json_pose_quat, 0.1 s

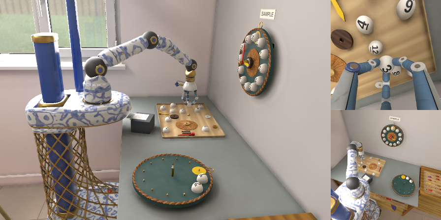R 605 255 71, 1 1 -100, 85 52 1, 31, tips 0 -23 146, 22 12 146, -19 12 146. Base. Camera 250 -1282 660, 12 92 -38, 99 -12 3
{"arm": {"position": [0.605, 0.255, 0.071], "rotation": [0.001, 0.491, 0.871, 0.008], "gripper": 0.031, "thumb": [0.000, -0.023, 0.146], "index": [0.022, 0.012, 0.146], "middle": [-0.019, 0.012, 0.146]}, "base": [0.000, 0.000, 0.000]}

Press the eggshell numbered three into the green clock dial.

{"arm": {"position": [0.593, 0.203, 0.076], "rotation": [-0.002, 0.528, 0.849, 0.003], "gripper": 0.016, "thumb": [0.000, 0.001, 0.133], "index": [-0.007, -0.004, 0.127], "middle": [0.010, -0.007, 0.126]}}
